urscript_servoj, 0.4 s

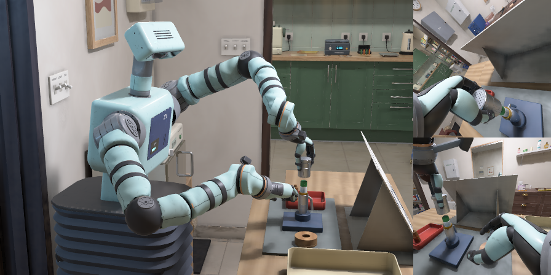R joints 42 57 -37 116 71 -45 81, 506 -95 143, -3 77 -64, 100 8 5, 25, tips 13 13 104, 12 65 105, 5 37 62. L joints 124 27 -110 82 130 -108 167, 544 53 199, 1 1 -100, -50 -87 -2, 27, tips 12 -20 104, 18 -60 105, 3 -59 105. Torso joints 235. Camera 726 -1706 729, -26 93 -24, 96 26 -1
servoj([0.7326, 1.0031, -0.6462, 2.0255, 1.2427, -0.7867, 1.4181]) # right
rq_move(175) # right
set_thumb([0.013, 0.013, 0.104]) # right
set_index([0.012, 0.065, 0.105]) # right
set_middle([0.005, 0.037, 0.062]) # right
servoj([2.1653, 0.4683, -1.9136, 1.4250, 2.2657, -1.8852, 2.9150]) # left
rq_move(168) # left
set_thumb([0.012, -0.020, 0.104]) # left
set_index([0.018, -0.060, 0.105]) # left
set_middle([0.003, -0.059, 0.105]) # left
set_torso([0.235])

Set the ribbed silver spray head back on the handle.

rq_move(174) # right
set_thumb([0.013, 0.014, 0.104]) # right
set_index([0.013, 0.066, 0.105]) # right
set_middle([0.005, 0.037, 0.061]) # right
servoj([2.1372, 0.4533, -1.9227, 1.4264, 2.2338, -1.8594, 2.9258]) # left
rq_move(214) # left
set_thumb([0.014, -0.044, 0.096]) # left
set_index([0.017, -0.044, 0.101]) # left
set_middle([0.003, -0.050, 0.102]) # left
